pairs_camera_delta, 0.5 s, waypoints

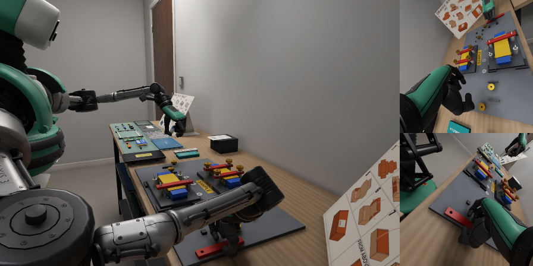R 50 266 557, 0 97 24, -43 -22 88, 16, tips 18 25 106, 17 69 107, 6 44 75, -10 40 66, -21 39 60. L -107 19 1017, 1 98 22, -81 -12 57, 15, tips 18 -26 107, 17 -67 108, 6 -44 74, -10 -40 66, -21 -39 59. Base. Camera 400, 1 -97 -23

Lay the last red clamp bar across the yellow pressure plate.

R: position x=+0 y=+8 z=+2 rotation rx=-0.2 ry=+0.0 rz=+0.1 grip=-4 thumb thumb_x=+0 thumb_y=+4 thumb_z=+0 index index_x=+0 index_y=-4 index_z=+0 middle middle_x=+0 middle_y=+0 middle_z=+0 ring ring_x=+0 ring_y=+1 ring_z=-1 little little_x=+0 little_y=+0 little_z=+0 | L: position x=+0 y=+0 z=+0 grip=-1 thumb thumb_x=+0 thumb_y=-1 thumb_z=+1 index index_x=+0 index_y=+0 index_z=+0 middle middle_x=+0 middle_y=+0 middle_z=-1 ring ring_x=+0 ring_y=+0 ring_z=+0 little little_x=+0 little_y=+0 little_z=+0 | base forward=+0 left=+0 turn_left=+0.0
